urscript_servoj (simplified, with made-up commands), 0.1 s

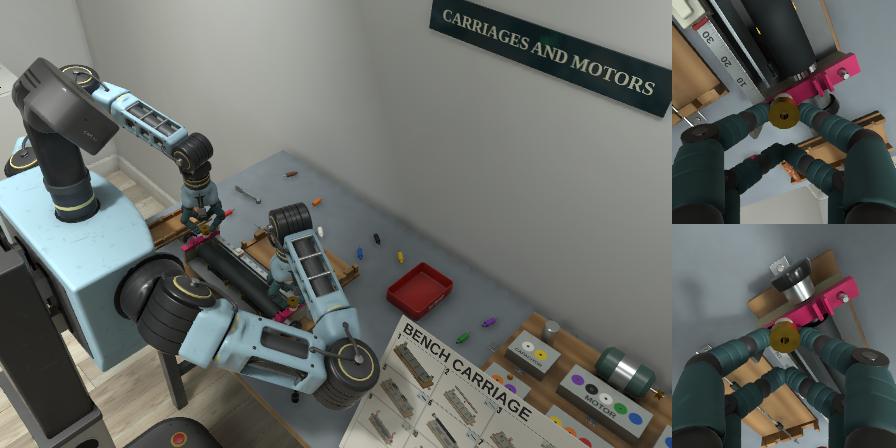R joints 51 49 -57 129 -110 101 100, 370 -144 112, 4 7 -100, -86 51 0, 18, tips 18 -16 131, 19 18 131, -19 6 127, -19 -5 127. L joints 103 53 -111 129 -95 81 -134, 369 175 111, 4 8 -100, -87 50 0, 18, tips 19 17 131, 19 -17 131, -19 -5 126, -19 6 126. Torso joints 703. Base. Camera -158 -775 1039, 54 52 -66, 71 -71 3
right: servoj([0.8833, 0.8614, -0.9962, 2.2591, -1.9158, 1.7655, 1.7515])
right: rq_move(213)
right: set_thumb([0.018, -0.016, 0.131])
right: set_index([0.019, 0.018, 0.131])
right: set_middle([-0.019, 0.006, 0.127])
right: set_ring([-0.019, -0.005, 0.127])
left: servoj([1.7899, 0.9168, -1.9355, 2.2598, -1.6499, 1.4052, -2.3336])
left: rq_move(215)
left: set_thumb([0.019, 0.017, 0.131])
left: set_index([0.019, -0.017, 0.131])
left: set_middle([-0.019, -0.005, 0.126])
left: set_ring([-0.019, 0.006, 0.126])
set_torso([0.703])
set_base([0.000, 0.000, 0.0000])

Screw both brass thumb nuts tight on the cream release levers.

right: servoj([0.8790, 0.8571, -0.9917, 2.2622, -1.9236, 1.7728, 1.8323])
right: rq_move(248)
right: set_thumb([0.019, 0.001, 0.124])
right: set_index([0.019, -0.006, 0.120])
right: set_middle([-0.019, -0.005, 0.121])
right: set_ring([-0.019, 0.005, 0.122])
left: servoj([1.7886, 0.9158, -1.9321, 2.2592, -1.6533, 1.4022, -2.4107])
left: rq_move(248)
left: set_thumb([0.019, -0.005, 0.121])
left: set_index([0.019, 0.014, 0.114])
left: set_middle([-0.019, 0.012, 0.116])
left: set_ring([-0.019, -0.011, 0.115])
set_base([0.000, 0.000, 0.0003])
